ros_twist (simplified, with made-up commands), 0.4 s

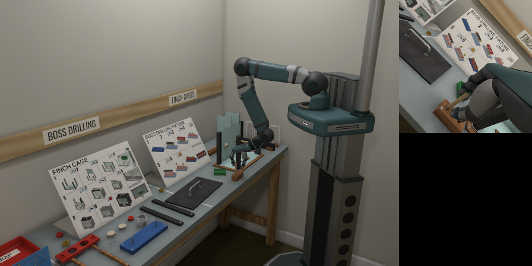R 349 -218 94, 16 -13 -98, 76 -62 21, 28, tips 15 13 124, 21 56 125, 4 56 125. Base. Camera 889 1299 798, -21 -93 -31, -97 23 -2

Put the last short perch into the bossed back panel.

twist: {linear: {x: 0.000, y: 0.000, z: 0.000}, angular: {x: 0.00, y: 0.00, z: 0.00}}
gripper: {position: 0.002}
thumb: {thumb_x: -0.001, thumb_y: 0.065, thumb_z: 0.002}
index: {index_x: 0.000, index_y: 0.000, index_z: 0.000}
middle: {middle_x: 0.000, middle_y: 0.000, middle_z: 0.000}
cmd_vel: {linear: {x: 0.000, y: 0.000}, angular: {z: 0.000}}
